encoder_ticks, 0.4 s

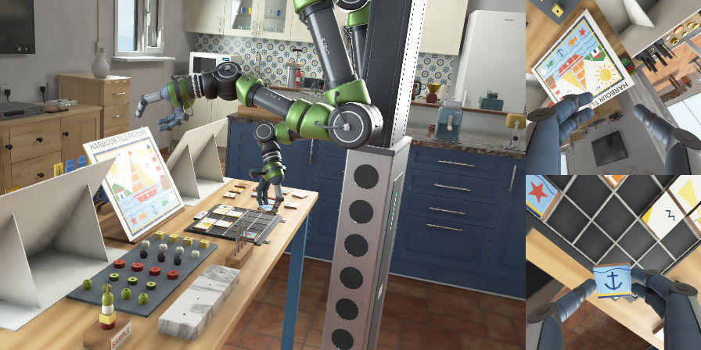R joints -17 -23 101 29 -103 50, 238 -120 64, 4 -1 -100, 84 -54 4, 45, tips 0 -31 145, 12 31 146, -12 30 146. L joints -3 -35 141 -51 -46 -89, 433 264 366, 75 -3 -66, 39 82 42, 53, tips 0 36 145, 12 -35 147, -12 -34 146. Torso joints 813. Base. Camera -377 1320 588, 40 -88 -26, -90 -43 9
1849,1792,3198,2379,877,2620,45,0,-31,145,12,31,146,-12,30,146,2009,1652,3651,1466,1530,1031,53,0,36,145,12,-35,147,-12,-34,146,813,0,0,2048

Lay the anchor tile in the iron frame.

1761,1769,3182,2515,1227,3053,30,0,-28,144,12,28,146,-12,27,146,2009,1652,3650,1466,1530,1031,54,0,36,145,12,-36,146,-12,-34,146,813,0,0,2048
